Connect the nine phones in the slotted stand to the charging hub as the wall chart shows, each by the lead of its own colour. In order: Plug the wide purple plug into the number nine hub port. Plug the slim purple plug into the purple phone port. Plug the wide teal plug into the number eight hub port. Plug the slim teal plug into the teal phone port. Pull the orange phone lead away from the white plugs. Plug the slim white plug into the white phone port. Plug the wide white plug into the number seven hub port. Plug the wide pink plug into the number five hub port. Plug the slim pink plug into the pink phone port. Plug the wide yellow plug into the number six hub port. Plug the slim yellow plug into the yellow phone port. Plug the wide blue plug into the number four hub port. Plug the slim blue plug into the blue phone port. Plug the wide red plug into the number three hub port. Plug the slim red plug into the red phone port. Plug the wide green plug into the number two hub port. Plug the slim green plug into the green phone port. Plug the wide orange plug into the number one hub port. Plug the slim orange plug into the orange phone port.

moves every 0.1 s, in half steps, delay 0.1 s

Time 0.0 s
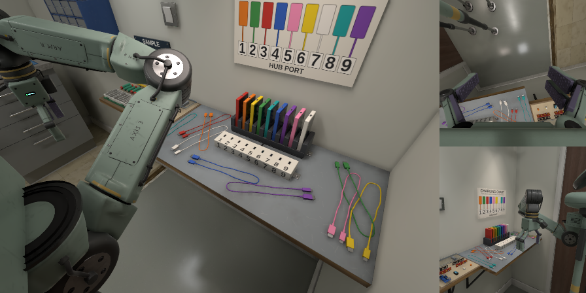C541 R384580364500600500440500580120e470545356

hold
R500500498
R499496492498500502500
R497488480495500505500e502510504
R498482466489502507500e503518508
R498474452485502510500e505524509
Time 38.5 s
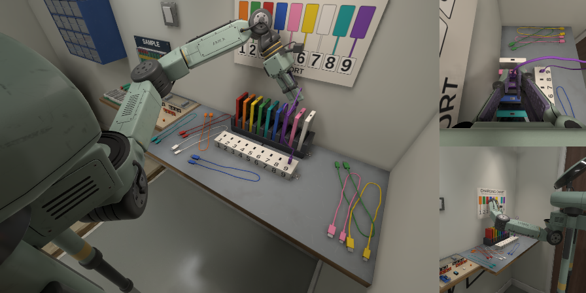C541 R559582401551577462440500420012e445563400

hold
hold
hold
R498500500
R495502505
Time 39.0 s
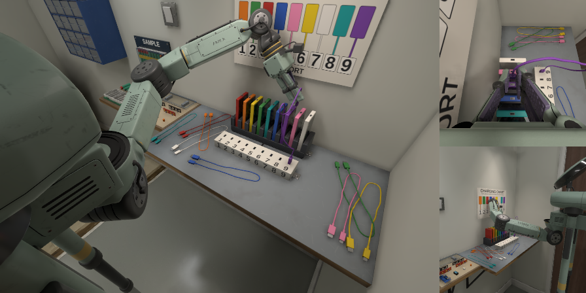C541 R559582401551577462440500420012e445563400

R493504507
R493504507
R493506505
R493506505
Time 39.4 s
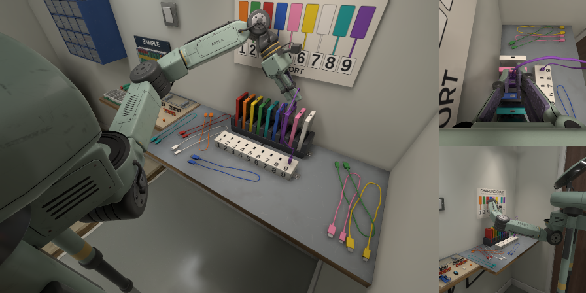C541 R557582402551577462440500420012e444564400

R495506505
R498508502
R498510500e492498499
R500508500
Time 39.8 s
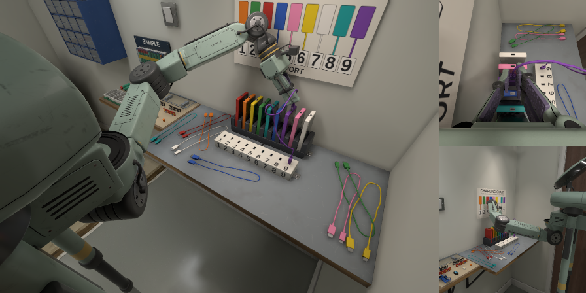C541 R556584402551577462440500420012e443565400

R500508500
R500510500
R500512500
R500512500
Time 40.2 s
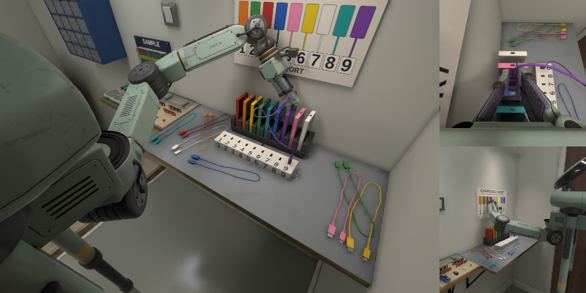C541 R556585403551577462440500420012e442565401

R500516500
R500520500
R502520500
hold
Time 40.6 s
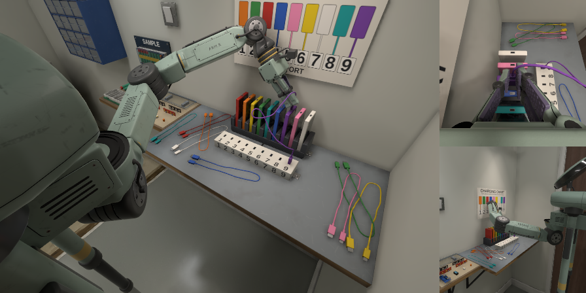C541 R556586402552576462440500420012e442566401

hold
R500512502
hold
hold
hold
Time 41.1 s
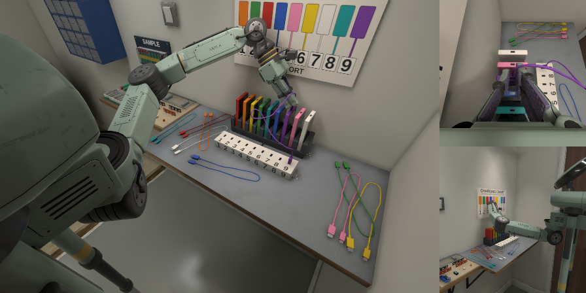C541 R556587403552576461440500420012e442567401

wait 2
R502508500
R502504500502500502510
R502504500502500502509
R500502500
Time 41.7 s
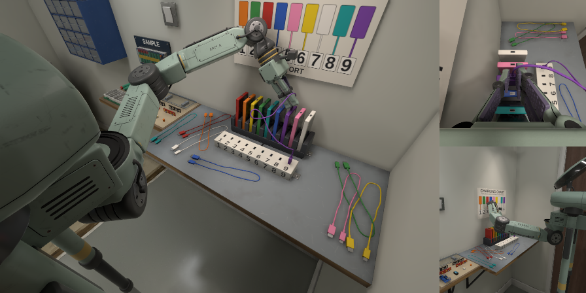C541 R556587403551577462440500420013e442566401

R500498500500500500500
R496496502
R485486510
R470470520
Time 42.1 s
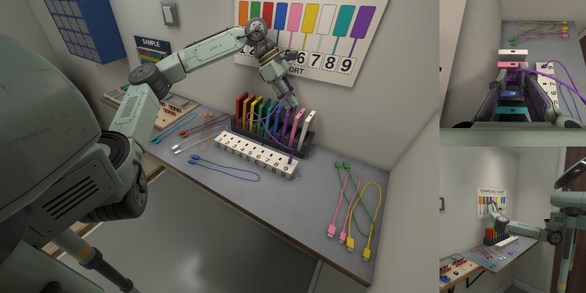C541 R556587403551577462440500420021e442566401

R463456523505500505500
R460450519510500513500
R461448509515504520500e506434481
R458450501517510524500
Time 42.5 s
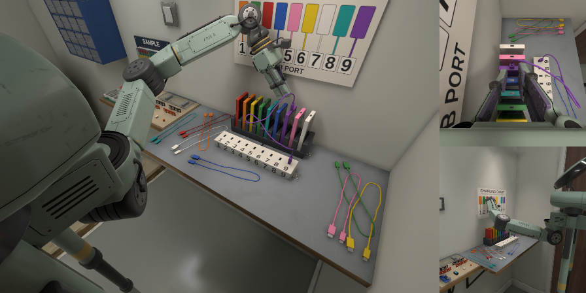C541 R549579407548580465440500420021e440561400

R451462498519528522500
R443478499518548518500
R430488505522566517500
R422492506529576519500e509474489
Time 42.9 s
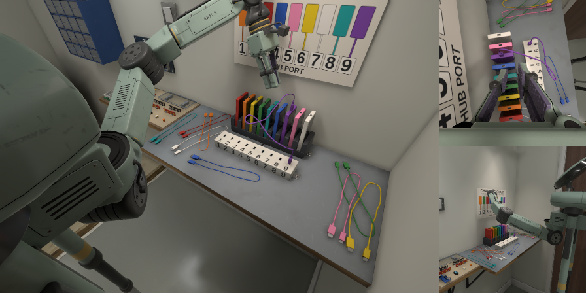C541 R537570407526592469422501438021e444550396

R416494509539582519500e490468487
R419496510542582515500e466476488
R423504512541584507500e443490493
R425512512536582501500e425508497
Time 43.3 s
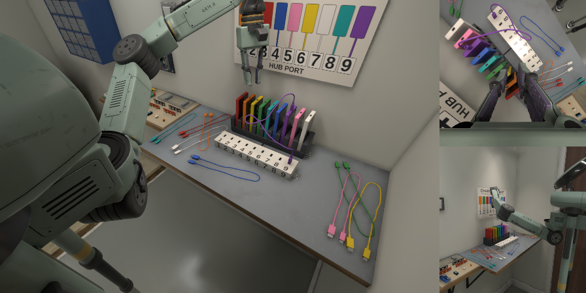C541 R521569409504599486401501485021e440545394

R425518512528582496500e415524501
R429522511516582496500e412518491
R429528509502584502500e422512486
R428534507493584509500e438510486
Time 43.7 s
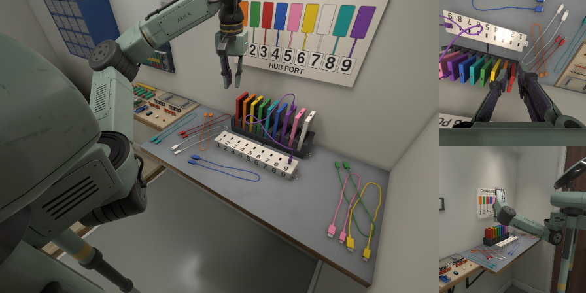C541 R505572411504600505411501545021e422548393

R428538505488582516500e454502486
R428538505486582520500e466498486
R428536505489582522500e468492484
R426536505492582519500e461486477
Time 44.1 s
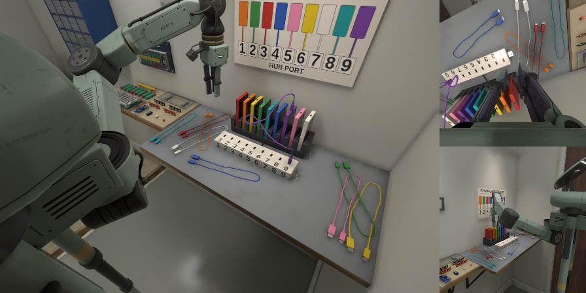C541 R490580413495600499454499589021e411549390

R426536505498582514500e450494474
R426538505499582508500e438514474
R430538505501582504500e431514466
R428536507500582502500e424520459
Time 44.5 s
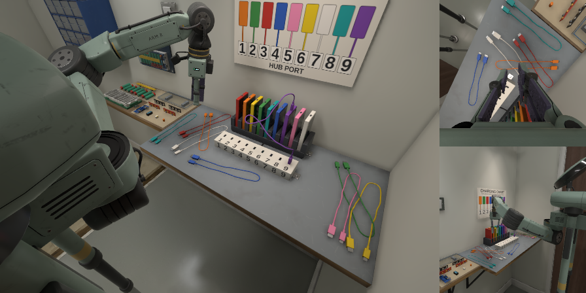C541 R472589414485599503521500598021e396550383

R428536505498582498500e423518449
R428538505496584497500e421528446
R428536505496584497500e424528441
R430536505493582495529e433542448
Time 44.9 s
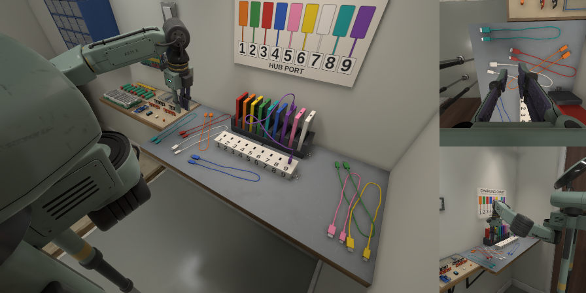C541 R458597415489599510568500573021e383554374

R428538505492582497500e439538445
R430538505492582497500e449534448
R428538503492584499500e456544455
R430536505492582501500e462536458
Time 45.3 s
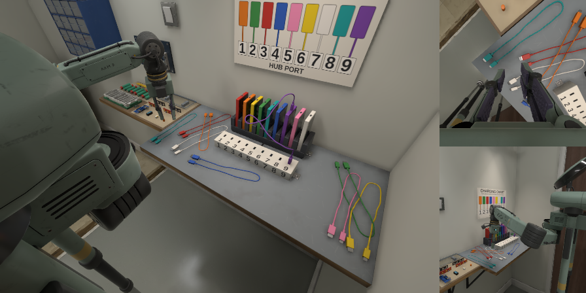C541 R443605416498600508598500521035e370562363

R438536504492574501500e473518463
R448536503494568503500e480518472
R464534503496558502500e486524484
R478532501496546502500e493522495
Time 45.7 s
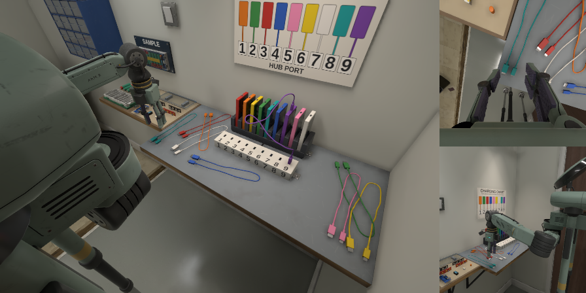C541 R430612417501600503594500466050e364568355

R488524500496532502500
R494516501498520502500
R498508500500510502500
R500504500500504500500
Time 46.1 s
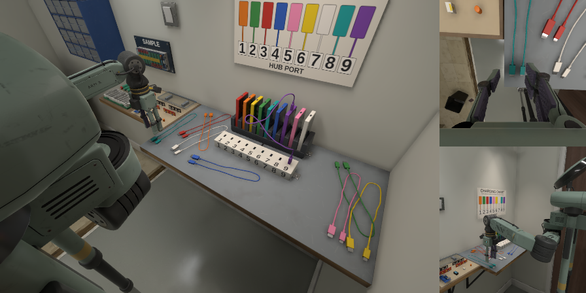C541 R426618417500600500582500443050e363572355

hold
hold
hold
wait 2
R507510511500500500473
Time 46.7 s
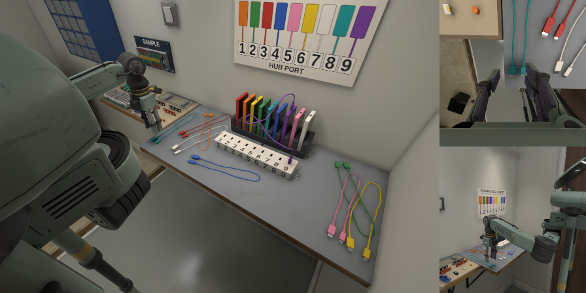C541 R426618417500600500581500441050e363573355

R515524524
R520532530
R520534528
R512532519
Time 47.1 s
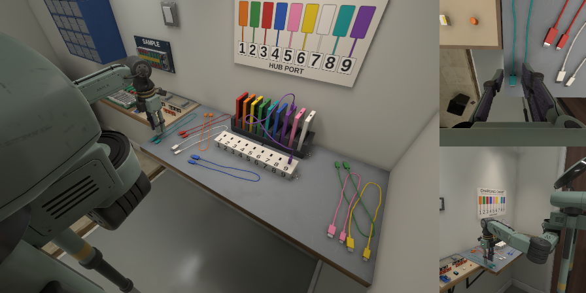C541 R430624423500600500581500441027e366576360

R503532508e505508507
R491520489
R483508474
R480502472500502500500
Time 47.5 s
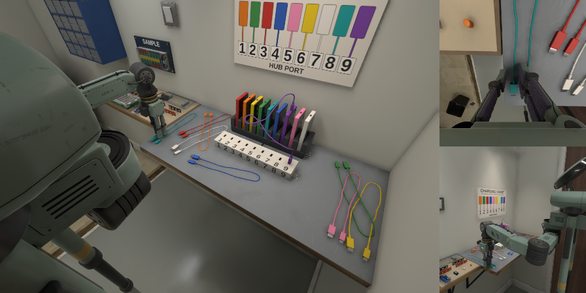C541 R429629422500600500581500441023e365577360

R483500478
R490502487500500500500
hold
hold
